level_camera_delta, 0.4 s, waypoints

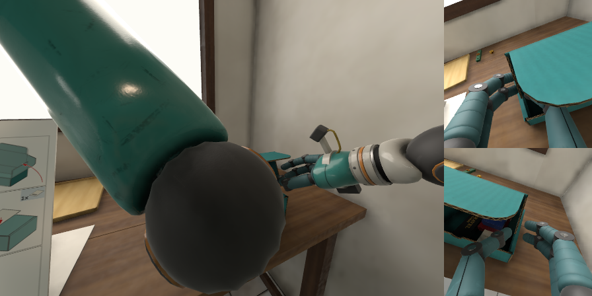R 153 151 336, -44 44 78, 76 -28 59, 19, tips 0 -19 145, 12 19 146, -12 15 145. L -61 158 275, -25 45 86, 95 29 12, 0, tips 0 8 145, 12 -12 147, -12 -5 145. Base. Head -4 14. Camera 281, 0 24 97, 100 0 0

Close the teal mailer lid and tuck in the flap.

R545464495500500500505t500498500i500501500m500505501 L499504500498501501500t500487493i500516494m500503499 B500500500
